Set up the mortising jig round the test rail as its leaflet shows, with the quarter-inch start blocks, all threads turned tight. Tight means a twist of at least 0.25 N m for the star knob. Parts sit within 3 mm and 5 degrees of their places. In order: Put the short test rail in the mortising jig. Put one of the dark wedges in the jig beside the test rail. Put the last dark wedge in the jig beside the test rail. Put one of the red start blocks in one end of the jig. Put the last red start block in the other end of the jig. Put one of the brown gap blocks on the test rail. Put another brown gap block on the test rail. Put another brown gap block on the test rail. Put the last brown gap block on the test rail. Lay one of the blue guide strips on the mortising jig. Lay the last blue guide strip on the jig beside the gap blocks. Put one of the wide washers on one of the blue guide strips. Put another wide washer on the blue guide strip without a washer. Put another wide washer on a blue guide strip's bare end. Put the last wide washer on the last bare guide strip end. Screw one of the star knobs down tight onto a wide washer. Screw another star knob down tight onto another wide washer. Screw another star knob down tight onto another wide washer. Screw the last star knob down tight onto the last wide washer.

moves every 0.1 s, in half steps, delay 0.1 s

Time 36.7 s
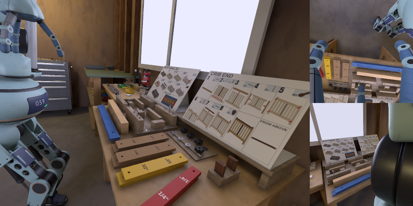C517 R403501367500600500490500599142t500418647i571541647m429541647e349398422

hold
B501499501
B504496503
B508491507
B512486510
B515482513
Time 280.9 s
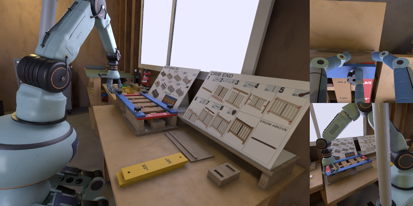C517 R431558504500600500501500600041t500467647i529516647m483507642e426446433

R536504503500480502500m489511504
R538504491500482502500m485509505
R535502479500484500500m484507504
R527502471500482500500m487502503
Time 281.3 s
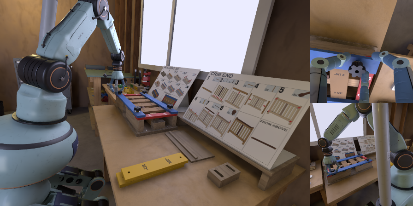C517 R438559504500600501486499599050t500467647i529516647m478524646e428447433

R513502466500482500500m491498502
R503500466500484500500m494495501
R493500468500482500500m498492500
R483500469498482500500m503490499
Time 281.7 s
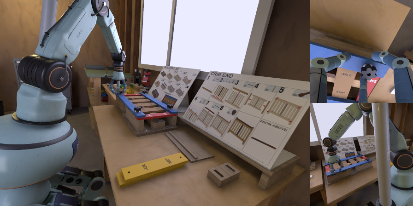C517 R440559497500600501472499596058t500467647i529516647m463527648e429444429

R473500477498482500500m507488498
R466500489500482500500m510490498
R468500507500482500500m513492498
R473500525500482500500m512498498
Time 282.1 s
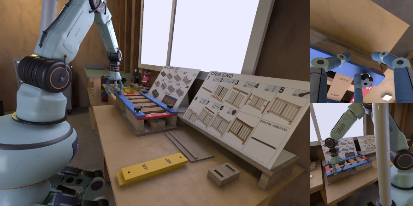C517 R434559493500600501458499591052t500467647i529516647m465507646e427442426

R489502536500480500500m509503499
R505502538500480500500m504508501
R517502535500480500500m498511503
R525504529500480502500m492512505
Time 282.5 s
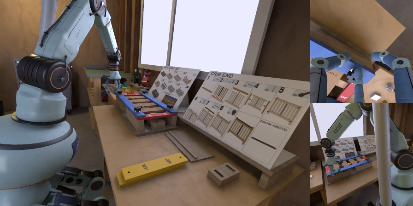C517 R434559500500600501445500584039t500467647i529516647m485506641e427445430

R533504519500482502500m486514506
R540506509500482500500m481512507
R540506497500482500500m477509506
R534504485500482500500m482503503
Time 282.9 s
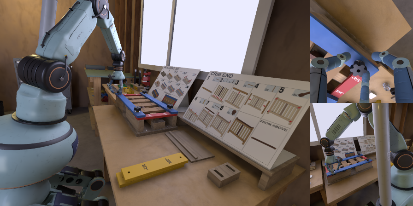C517 R440559502500600501435499576050t500467647i529516647m477525646e429446431

R527500475500484498500m489499501
R517500468498484498500m495495501
R505500466498482500500m501493500
R495500468500482500500m505490499
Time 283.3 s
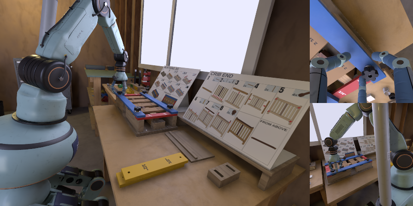C517 R445559496500600500426500567059t500467647i529516647m460525648e431445429

R483500471500482500500m508490499
R473500479500482500500m513492498
R466500497498480500500m515497498
R466502511498482500500m517503498
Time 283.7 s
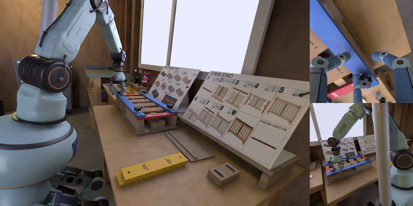C517 R442559491500600501417500556055t500467647i529516647m460507647e430442424

R478502513500488500500m512509500
Rm506514502
Rm501515503
Rm495512503
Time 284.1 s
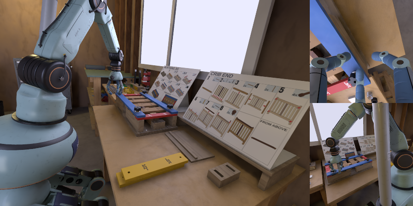C517 R438559492500600501414500551044t500467647i529516647m479511644e428442425

Rm494507502
Rm493505502
R500502510500496500500m493505502
R499502526500488500500m492504501
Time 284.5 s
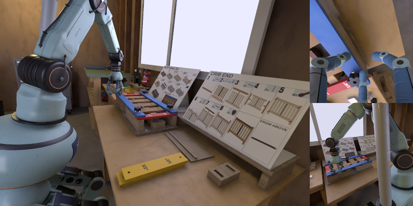C517 R438559493500600501413500550047t500467647i529516647m478518646e428442425

R503502536498484500500m491504501
R511502536498482500500m490503502
R519502529500482500500m491500501
R527500521500482500500m495495501
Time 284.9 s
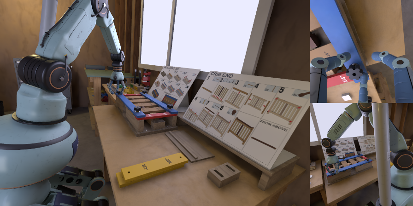C517 R439560500500600500408500539053t500467647i529516647m471523647e429445430

R532500513502482500500m499496500
R536500503502482500500m502493500
R518500505500486500500m503494499
R483500520m504493499
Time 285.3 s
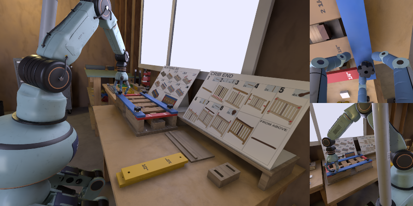C517 R446560502500600501403499525055t500467647i529516647m468523648e431447432

R471500523m504492498
R484500512m503498499
Rm501500500
Rm500501500
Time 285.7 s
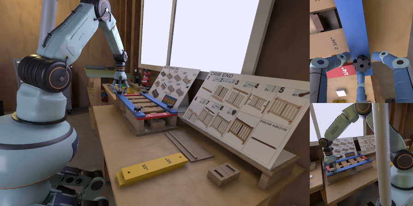C517 R442560505500600500403500524050t500467647i529516647m472515646e430448434

Rt500512500i489494500m510495500
hold
Rt500513500i489494500m510495500
R500500502t500503500i497499499
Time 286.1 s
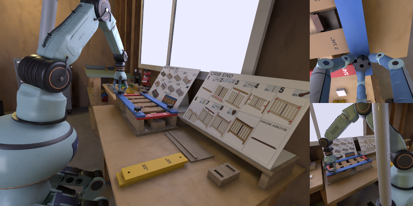C517 R442559505500600500403500524033t500476647i522513648m478512647e430448434

Rt500505497i492495496m506497497
Rt500509495i486491492m512493493
Rt500513493i482489490m516491491
R500500500i483490491m515492492
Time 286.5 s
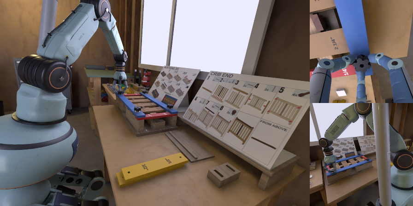C517 R442560505500600500403500525030t500477646i521512647m480511646e430448434

R500498500500524500500t500512495m514493493
R500498502500568500500
R500498500500598500500i483492492
R500498500500604500500t500510496i481495492m511490494
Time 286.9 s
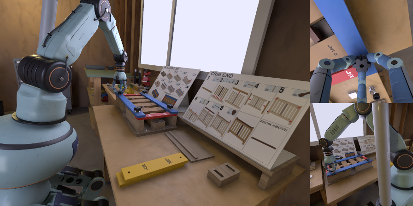C517 R442560505500600500417500556027t500479646i522508646m483513645e430449434

R500498500500606500500t500506498i485499495m505492497
R500498500500608500500t500506497i484499494m506491496
R500498500500608500500t500509496i485498494m507490495
R500500500500608500500t500510496i483497493m508489495
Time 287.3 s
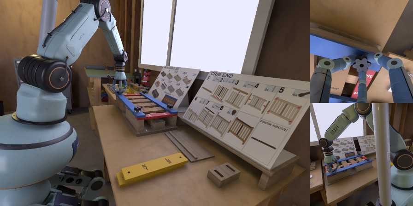C517 R442560505500600500483500599027t500479646i521509646m483513645e430448434

R500500500500608500500t500511495i482497492m508488494
R498498502500608500500i481498492m507487494
R498498502500586500500i480499492
R498498502502542500500i480500492m506485494
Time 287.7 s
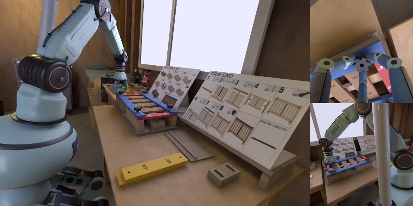C517 R442560505500600500558500582027t500478646i522507646m484513645e430448434

R498498504502512500500
Ri479502492m505483494
R500498504500504500500
Rt501511495i478503492m504482494
